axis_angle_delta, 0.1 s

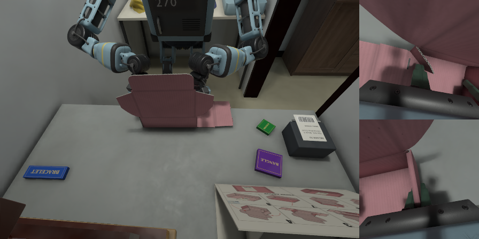R 509 -124 801, 48 4 -87, 5 -100 -2, 9. L 525 77 823, 41 -15 -90, 2 -98 18, 0. Base. Camera 980 89 1390, -60 -8 -80, -8 100 -4

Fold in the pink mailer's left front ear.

right position: -0.1 -0.2 -0.6; rotation: 0.03 -0.84 0.54 0.6; gripper: 0.0
left position: -1.4 4.7 0.0; rotation: -1.00 0.06 0.02 5.2
base: 0.0 0.0 0.0
